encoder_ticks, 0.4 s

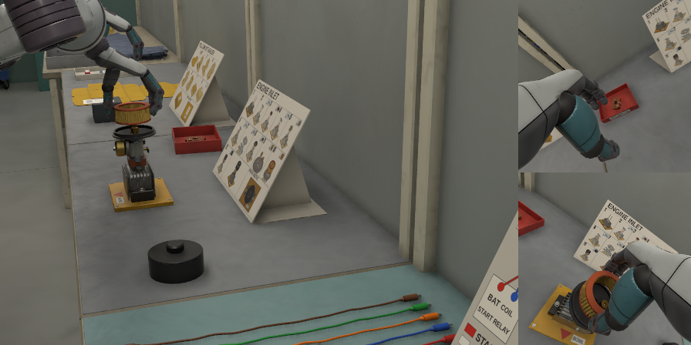R joints 149 46 -106 135 -110 80 -87, 591 -83 238, 0 0 -100, 100 -3 0, 85, tips 21 5 153, 33 110 154, 9 111 154. L joints 94 71 -35 127 73 -93 44, 615 336 305, 0 1 -100, -100 5 1, 80, tips 21 -8 153, 34 -108 155, 9 -108 154. Torso joints 383. Base. Camera 382 -1827 628, 28 91 -31, 95 -31 -3
3745,2572,846,3585,794,2962,1062,85,21,5,153,33,110,154,9,111,154,3123,2859,1646,3496,2882,987,2548,80,21,-8,153,34,-108,155,9,-108,154,383,0,0,2048

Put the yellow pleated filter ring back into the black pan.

3739,2575,843,3587,784,2959,1064,70,22,17,154,33,104,155,9,105,154,3123,2858,1645,3496,2882,986,2549,80,21,-8,153,34,-108,154,9,-108,154,383,0,0,2048
